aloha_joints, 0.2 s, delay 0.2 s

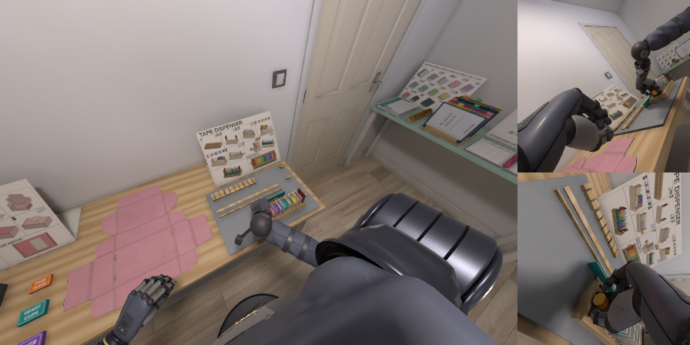R joints -11 19 -23 114 -29 -77 27, 399 -272 69, -4 -48 -88, 100 -9 0, 20, tips 15 23 124, 15 72 125, 6 43 74, -10 41 64, -21 39 58. L joints -16 50 -33 102 -13 37 39, 340 131 132, 38 -69 -62, -30 54 -79, 5, tips 15 -37 125, 21 -57 125, 4 -57 126, -13 -58 122, -28 -59 109. Torso joints 850. Base. Head -34 49. Camera 115 -44 759, 55 -37 -75, -57 -83 0
[-0.273, 0.878, -0.579, 1.789, -0.230, 0.647, 0.676, 0.06, 0.015, -0.037, 0.125, 0.021, -0.057, 0.125, 0.004, -0.057, 0.126, -0.013, -0.058, 0.122, -0.028, -0.059, 0.109, -0.194, 0.339, -0.408, 1.984, -0.507, -1.347, 0.468, 0.21, 0.015, 0.023, 0.124, 0.015, 0.072, 0.125, 0.006, 0.043, 0.074, -0.010, 0.041, 0.064, -0.021, 0.039, 0.058, 0.850, 0.000, 0.000, 0.000, -0.601, 0.848]

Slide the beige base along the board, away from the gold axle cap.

[-0.275, 0.879, -0.578, 1.793, -0.231, 0.642, 0.675, 0.05, 0.015, -0.037, 0.125, 0.021, -0.057, 0.125, 0.004, -0.056, 0.125, -0.012, -0.058, 0.122, -0.028, -0.059, 0.109, -0.208, 0.366, -0.279, 2.180, -0.307, -1.406, 0.380, 0.21, 0.015, 0.022, 0.124, 0.015, 0.072, 0.125, 0.006, 0.043, 0.075, -0.010, 0.040, 0.066, -0.021, 0.039, 0.060, 0.850, 0.000, 0.000, 0.000, -0.599, 0.848]
